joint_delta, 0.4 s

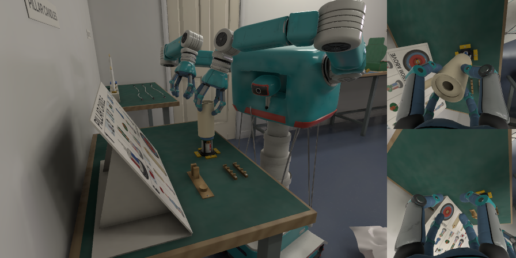R joints 86 55 -54 121 81 -92 -5, 452 -139 179, 37 13 -92, 1 99 14, 46, tips 0 -30 123, 29 0 123, 0 30 123, -30 0 123. L joints 108 45 -83 105 -88 72 -79, 476 50 164, 30 -16 -94, -92 -31 -24, 50, tips 0 31 122, 31 0 121, 0 -32 121, -32 0 122. Torso joints 345. Camera 941 646 366, -54 -77 -34, -82 58 -3

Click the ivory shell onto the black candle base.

R502500501499502499500500t500500500i500500499m500499500r500500499 L500503482513491479516485t500459471i450500459m499551458r552500454 T498
